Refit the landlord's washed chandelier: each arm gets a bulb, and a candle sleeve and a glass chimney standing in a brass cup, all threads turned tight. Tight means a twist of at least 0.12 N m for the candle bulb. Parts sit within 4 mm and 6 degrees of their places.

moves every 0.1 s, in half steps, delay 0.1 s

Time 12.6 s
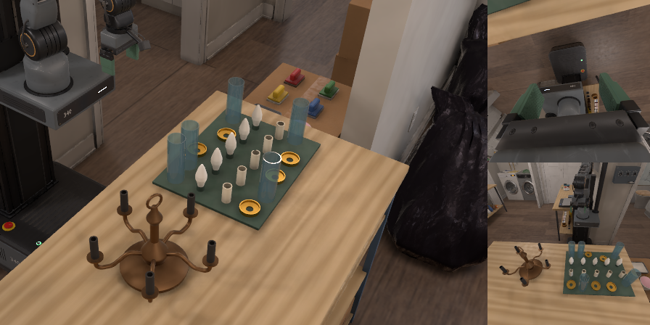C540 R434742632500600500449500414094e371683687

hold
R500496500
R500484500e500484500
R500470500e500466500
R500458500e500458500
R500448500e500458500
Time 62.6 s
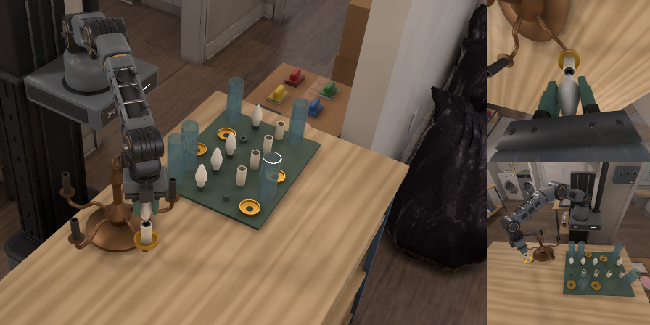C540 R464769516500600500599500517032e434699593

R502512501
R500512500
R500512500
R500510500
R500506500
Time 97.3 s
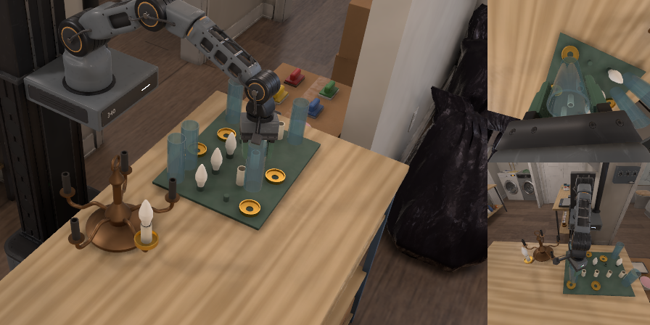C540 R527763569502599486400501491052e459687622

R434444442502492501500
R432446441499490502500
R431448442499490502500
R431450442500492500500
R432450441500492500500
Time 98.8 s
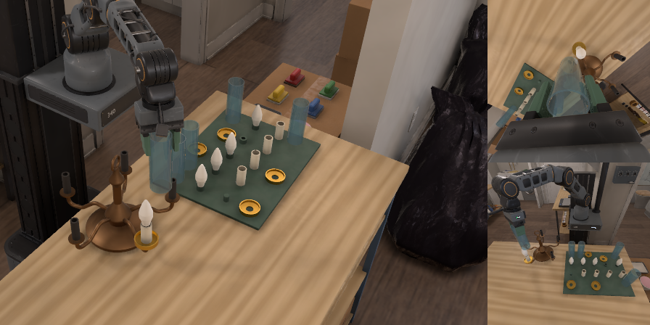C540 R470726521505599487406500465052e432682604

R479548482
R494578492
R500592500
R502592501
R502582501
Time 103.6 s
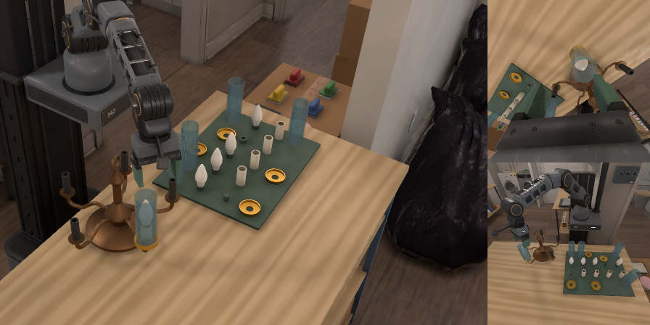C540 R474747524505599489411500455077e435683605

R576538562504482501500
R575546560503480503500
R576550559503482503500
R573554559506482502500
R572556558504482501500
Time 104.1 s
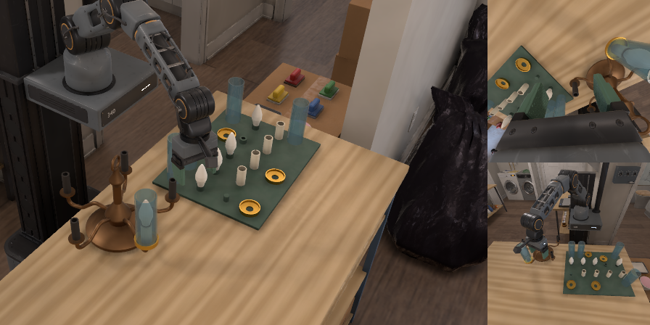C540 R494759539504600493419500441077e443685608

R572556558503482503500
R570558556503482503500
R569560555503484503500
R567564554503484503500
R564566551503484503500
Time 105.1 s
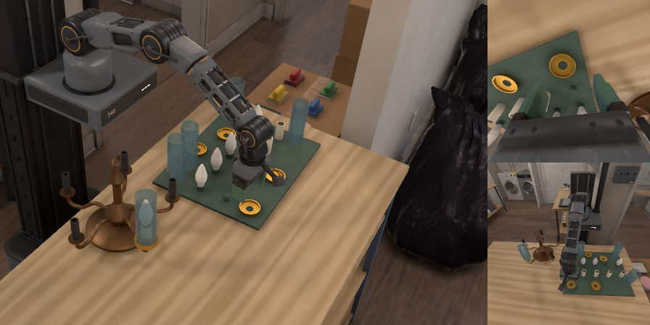C540 R529798568500600500441500420077e468713614

R509552505
R503536503
R500518500
R500506500
hold
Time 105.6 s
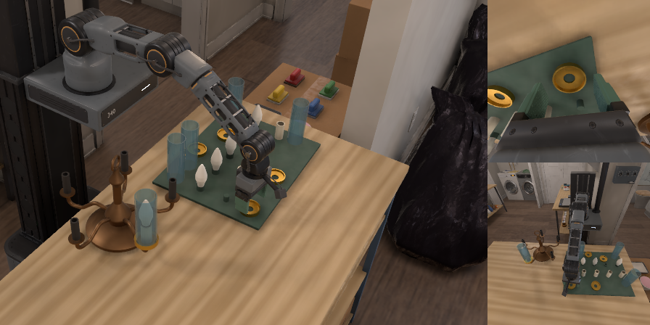C540 R531806568500600500441500419077e469719614

hold
hold
R498510499
R497522497
R497530497
R498530499
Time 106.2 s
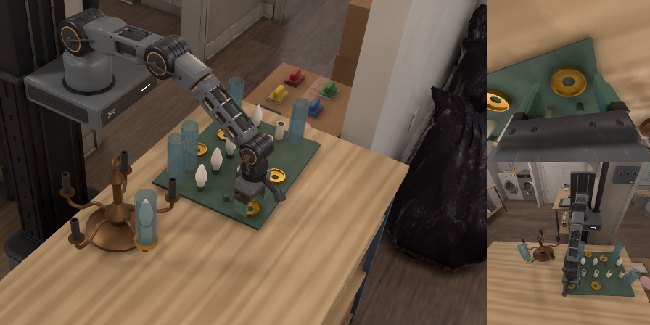C540 R530811568500600500441500419077e470722613

R500520500
hold
hold
hold
R500500500500500500476
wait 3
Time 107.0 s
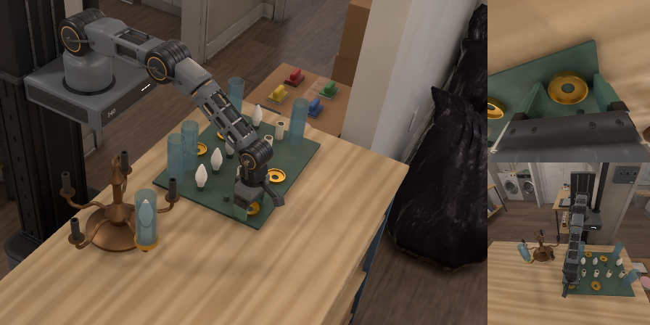C540 R530813568500600500441500419077e470724613

hold
hold
hold
hold
R500496500500500500494
R500480500
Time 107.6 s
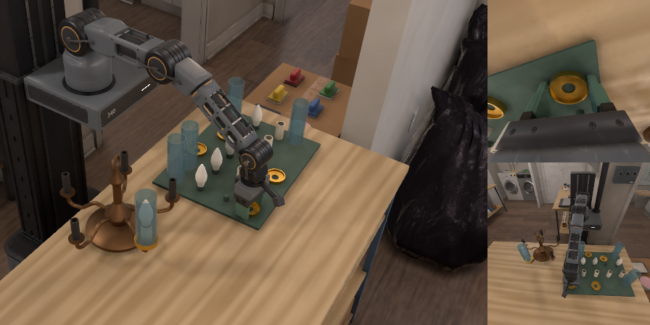C540 R530813568500600500441500419059e470724613

R496460499
R483440493500502500500
R468426485500506500500
R450420475502510501500
R437422469502512501500
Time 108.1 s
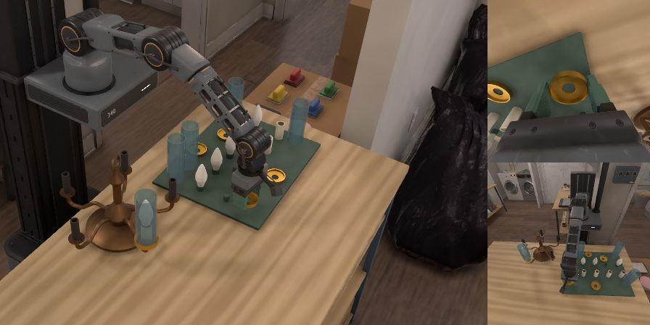C540 R527801566501600500439500421059e467712613

R430426465500514500500
R425428464499514502500
R421432463500516503500
R420436461502518501500
R418438460500518500500
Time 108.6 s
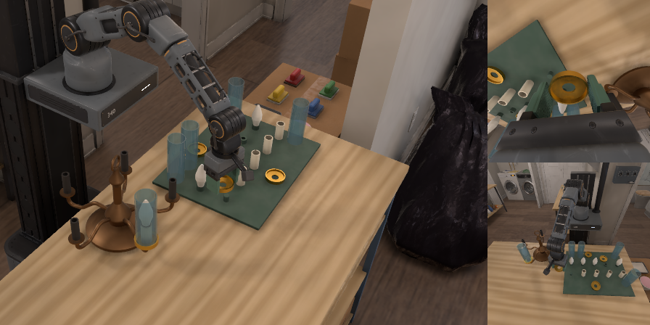C540 R507780557500600499429500429059e454692612

R418438460500518500500
R418440460502518501500
R417442459502518501500
R415444457500520500500
R414446459499520502500
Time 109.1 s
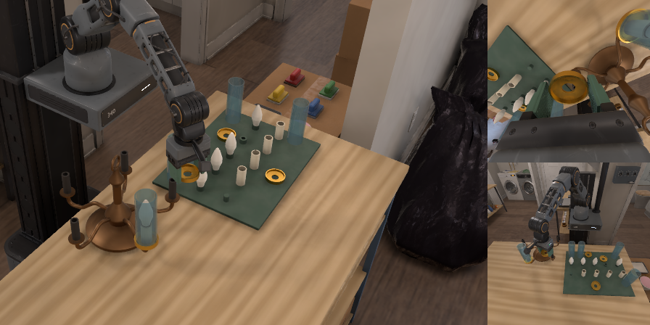C540 R484763546501600500418501443059e440680611

R414448459500520503500
R415450457502520501500
R414452456500522500500
R409458455500522500500
R406466455500522500500
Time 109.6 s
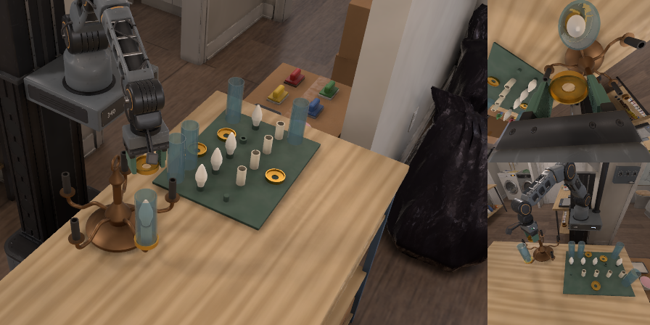C540 R457748534500600500407500463059e426675609

R406478455499522502500
R405496454499522502500
R409514455500520500500
R419542458500518500500
R434566466499514502500
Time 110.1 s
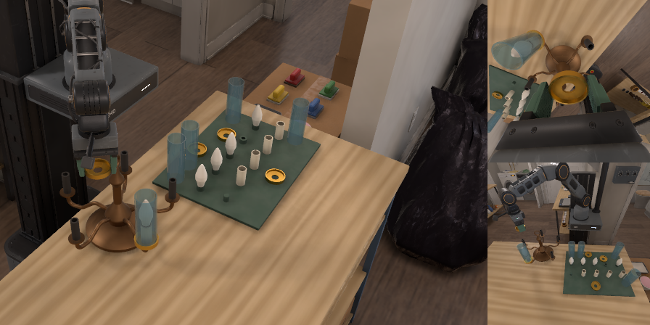C540 R434746523501600500402501480059e418678604

R453584478499510502500
R471592485500506500500
R484586491500504500500
R493574496
R497554500
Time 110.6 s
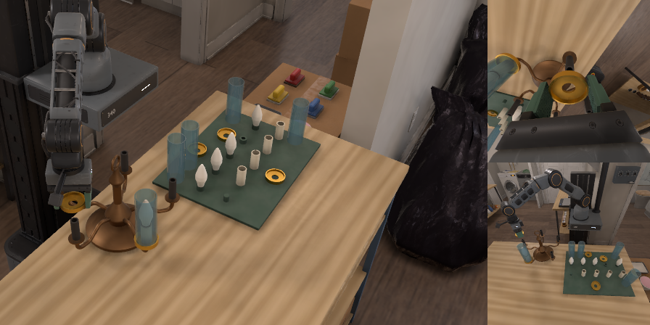C540 R421770517500600500401500490059e414689594

R500538500
R500520500
hold
hold
hold
hold
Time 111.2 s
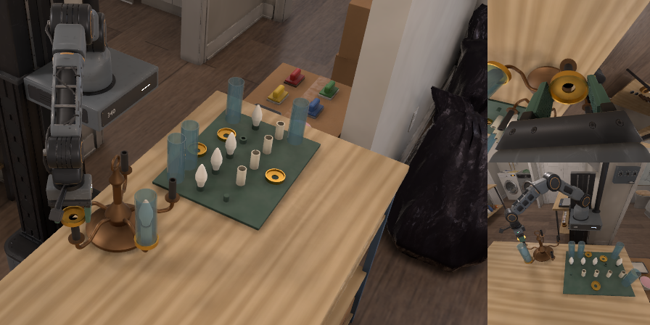C540 R421777517500600500401500490059e414691593

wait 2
R502502501
R502506501
R502510501
R502510501
R500510503
R499510502
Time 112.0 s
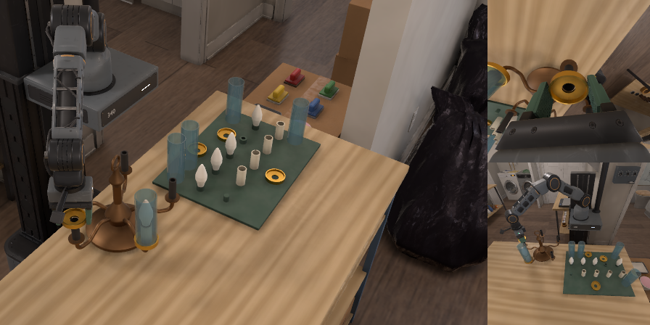C540 R421779517500600500401500490059e414691592

R500510500
hold
hold
hold
R500518500
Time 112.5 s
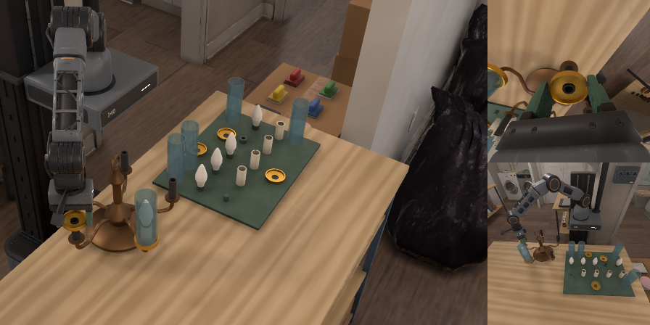C540 R421781517500600500401500490059e414692592

R500538500
R500550500
R500552500
R500542500
R500526500
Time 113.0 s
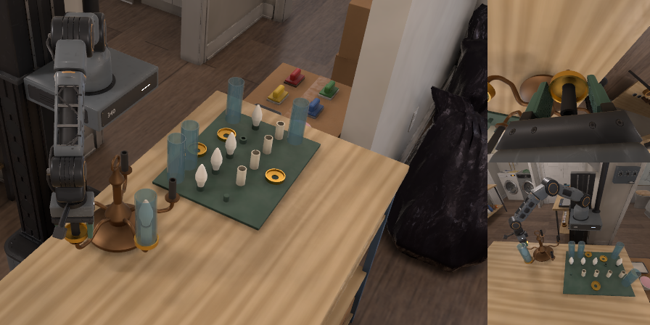C540 R421792517500600500401500490059e415697589

R499512502
hold
R500502500
hold
R500504500500500500518
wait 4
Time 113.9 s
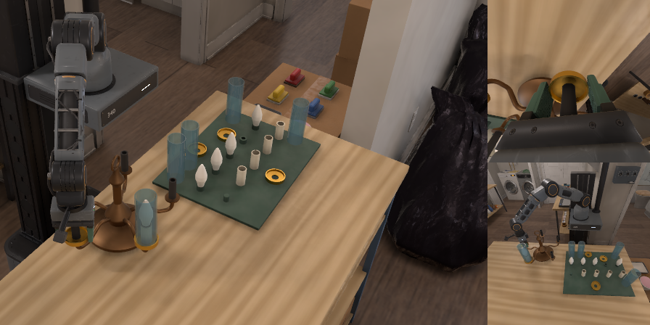C540 R421795517500600500401500490065e415699588

hold
hold
hold
R500480500
R500458500
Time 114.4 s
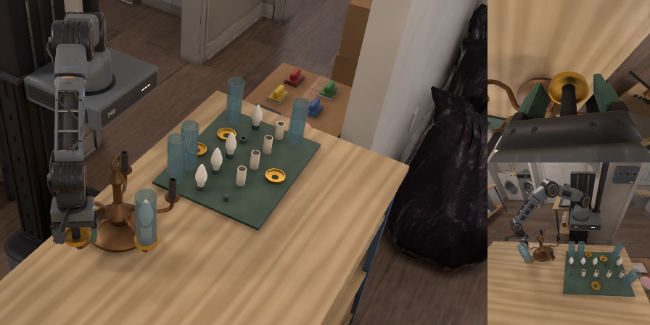C540 R421795517500600500401500490077e415699588

R502436501
R503420503
R506406505
R511398509500498500500
R520398517500494500500
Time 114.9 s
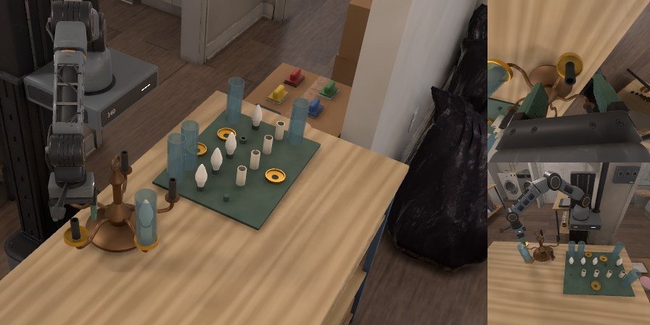C540 R423770518500600499401500489077e414687596

R527402524502494501500
R538408533502492501500
R548416542500488500500
R557432553500486500500
R566448561501484498500
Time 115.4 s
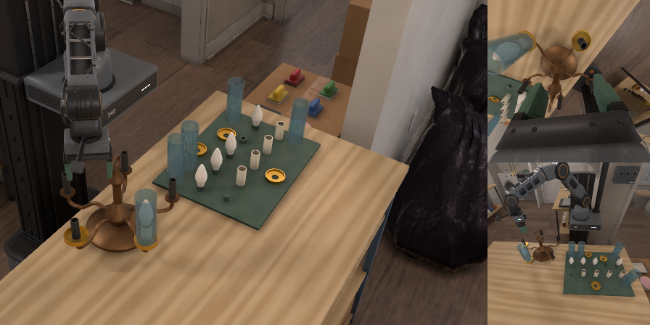C540 R434746528500600499402500479077e418673609

R574468565501480498500
R578482569502478501500
R580496570502478501500
R580508570501476498500
R580516570501476498500
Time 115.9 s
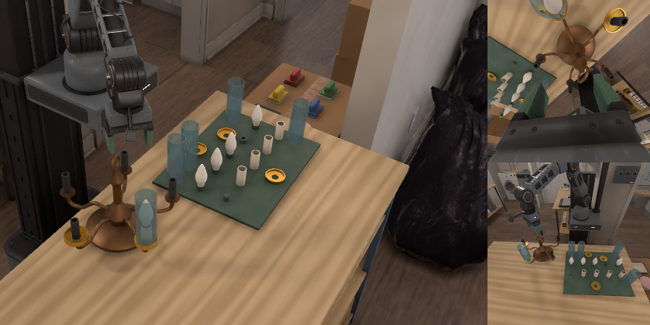C540 R454742545500600500408499462077e423667619

R578522569500476500500
R577528567500476500500
R577534567501476498500
R575536566501476498500
R575538566500476500500
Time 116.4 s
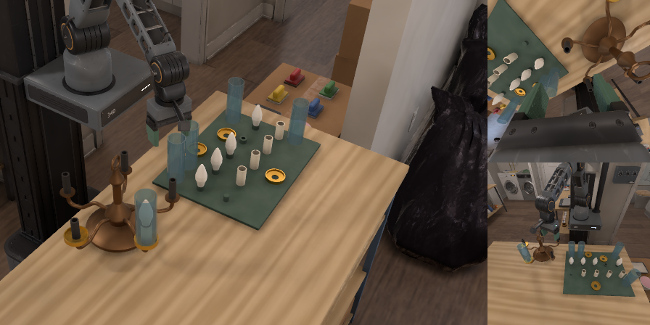C540 R478750566500600500421500439077e431665627

R574540568500476500500
R572540566501476498500
R574540565501476498500
R574542565500476500500
R574542565500476500500
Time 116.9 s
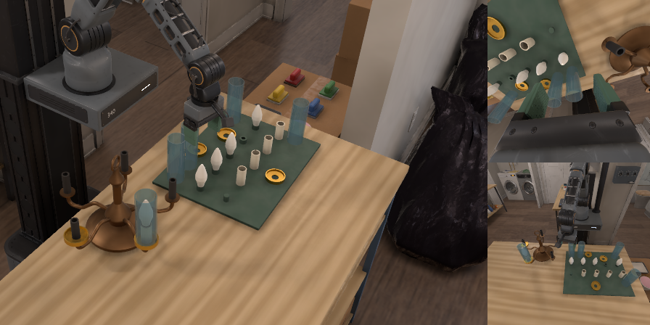C540 R499762584499600499437499422077e442669630

R572544563501478498500
R572546563501478498500
R572546563500478500500
R571548562500480500500
R569550561501482498500
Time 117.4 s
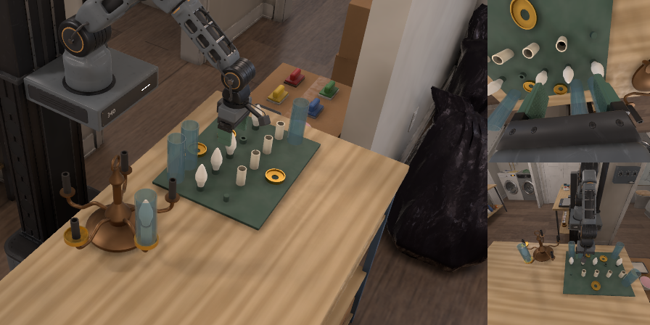C540 R519775602499600500455499411077e457678634

R566554558500482497500
R562556554500484497500
R548554542501488498500
R533552529500492500500
R518544516500494500500
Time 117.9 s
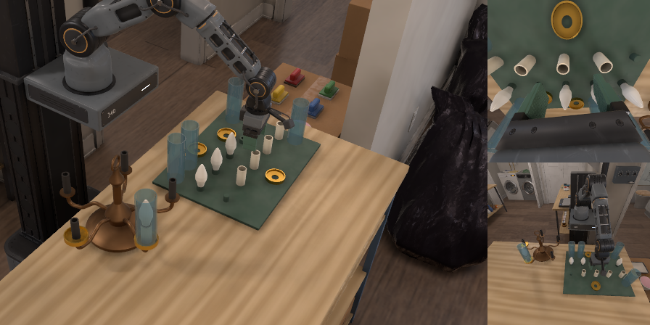C540 R533788614500600500466500406077e467688638

R506536505
R501520498
hold
hold
hold
hold
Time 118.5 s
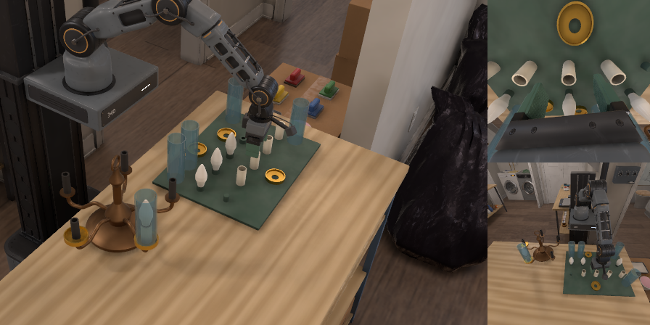C540 R535795615500600500468500405077e471694638

R498512499500500500469
R498526499
R498538499
R500542500
R500536500
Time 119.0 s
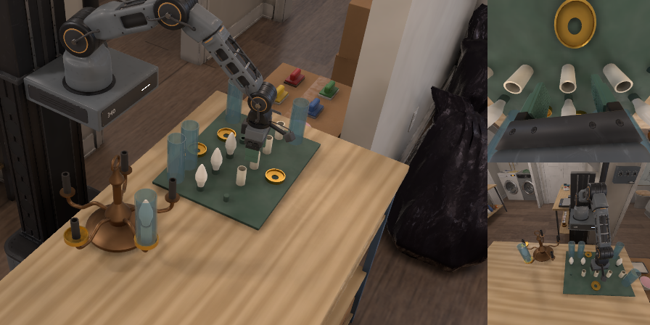C540 R534802615499600500468500405061e473698637

R500526500
hold
hold
R500500500
hold
R500500500500500500475
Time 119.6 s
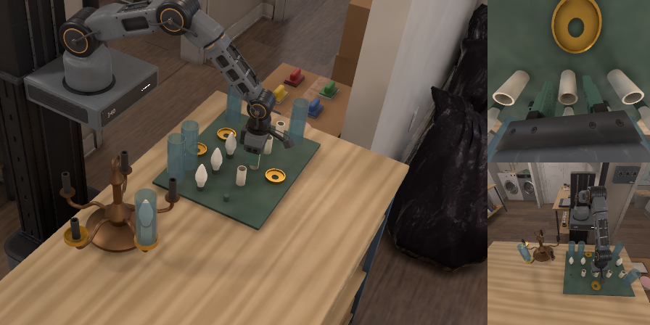C540 R535806615500600500468500405046e474700637

hold
hold
hold
hold
hold
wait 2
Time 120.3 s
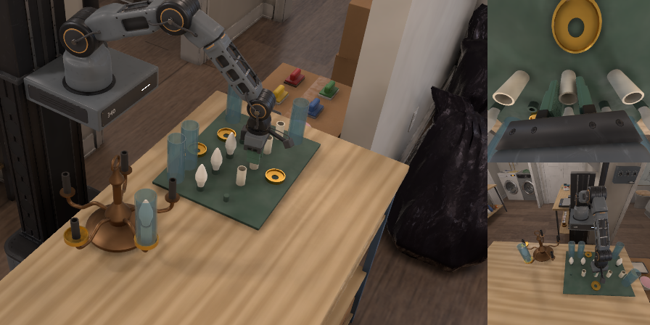C540 R535806615500600500468500405026e474700637

R500498500
R500482500
R498462499
R494444495500502500500
R488432489500504500500
R470428474500508500500
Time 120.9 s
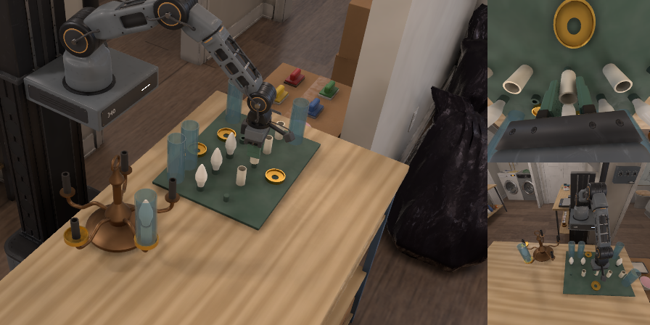C540 R534798615500600500468500405026e472695637

R450430456500512500500
R438436446500516500500
R437440442502518501500
R435444440502518501500
R432446441499518502500
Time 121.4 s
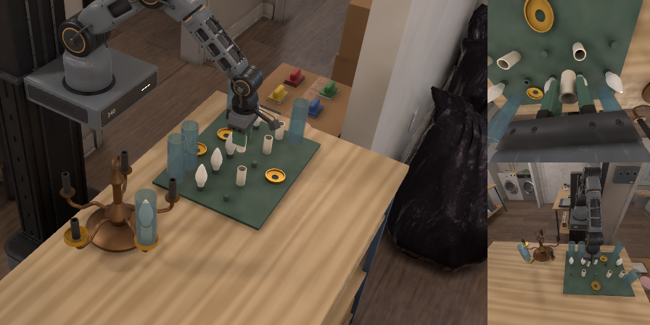C540 R519778601501600500455501411026e456678633

R432448441499520502500
R431450439500522500500
R432452438500522500500
R432452438500522503500
R429452438500522503500
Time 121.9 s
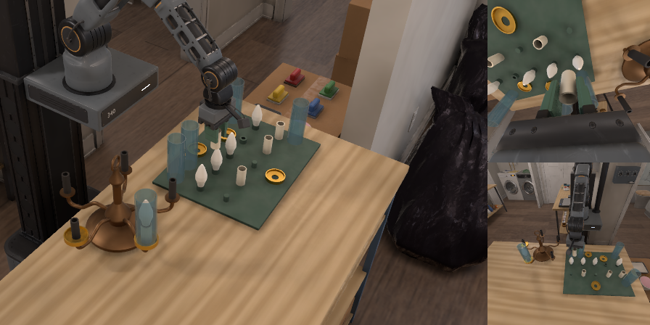C540 R500763585501600500438500422026e442669630

R429452438500522500500
R431452436500522500500
R431454436499524502500
R431456436499524502500
R429456438500522500500
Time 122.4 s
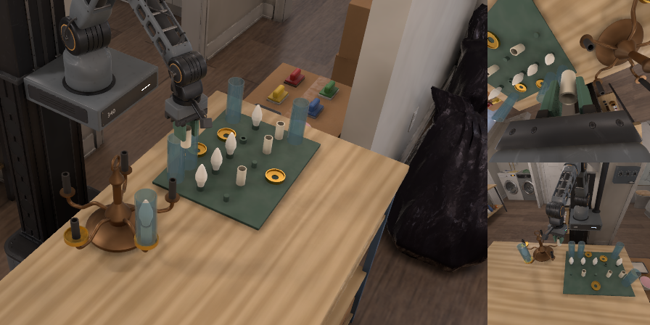C540 R480750568500600500422500437026e431665628

R429458435500522500500
R429460435499524502500
R428464437499524502500
R426466435500522500500
R426472432500522500500
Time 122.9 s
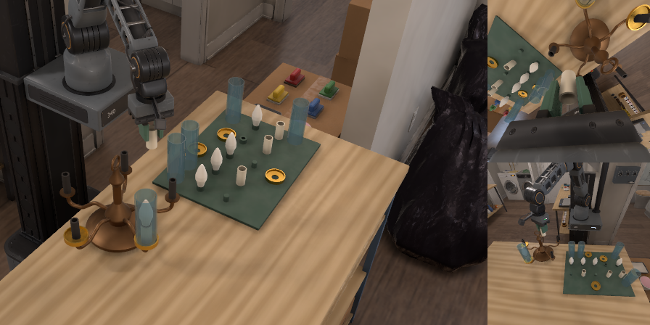C540 R461740552500600500411500454026e425665624

R425478431499522502500
R423486433499522502500
R423494433500522500500
R425508431500520500500
R426526432499518502500
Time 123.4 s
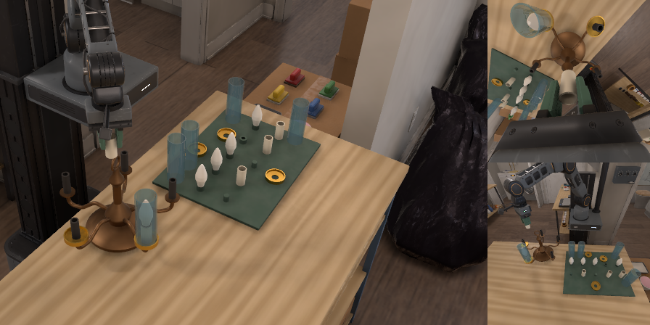C540 R438735532501600500403501476026e418671611

R434548442499516502500
R446568452500514500500
R462582464500510500500
R476588476
R486582488499502502500
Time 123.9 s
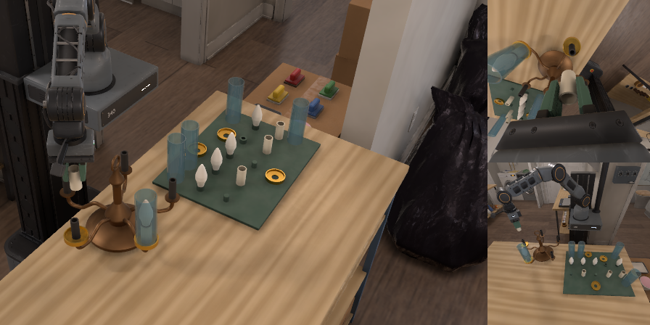C540 R423749519500600501401500488026e414680601

R494568495
R498552499
R500538500
R500518500
R500504500
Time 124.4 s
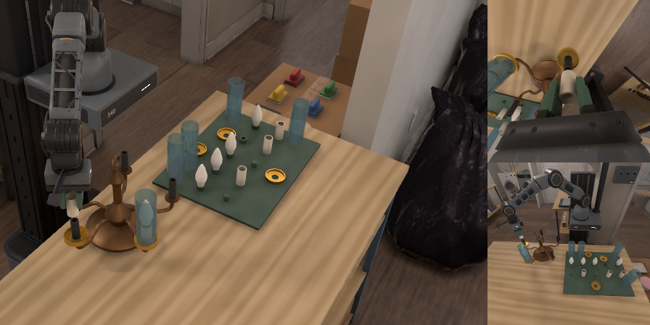C540 R421767517500600500401500489026e414686596

hold
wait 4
R500502500
R500506500
R501510498
R501512498
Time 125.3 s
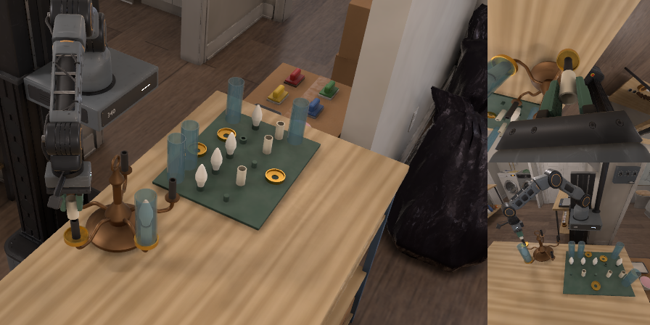C540 R421768517500600500401500489026e414687595

R502512501
R502510501
R500510500
R500512500
R500512500
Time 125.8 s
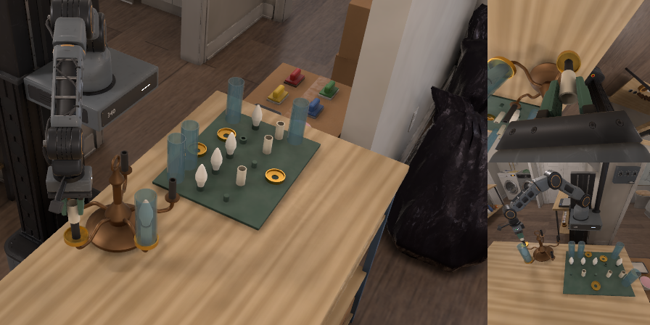C540 R421772517500600500401500489026e414688594

R500510500
hold
hold
hold
R500516500
R500536500
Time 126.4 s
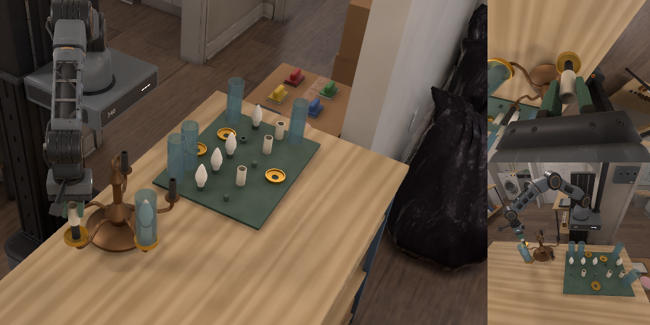C540 R421773517500600500401500489026e414689594

R500548500
R500548500
R500538500
R500526500498500499500
R500512500
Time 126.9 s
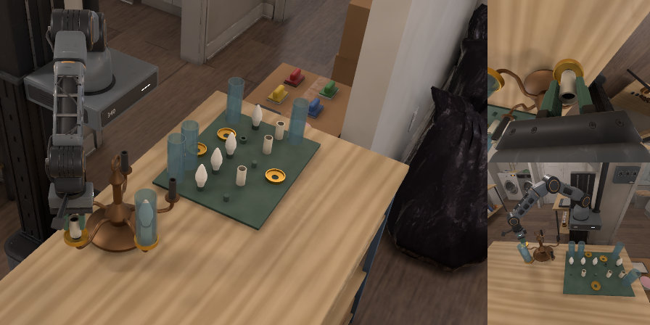C540 R421784517500600500401500489026e414694591

hold
hold
R500500500500500500520
hold
hold
hold
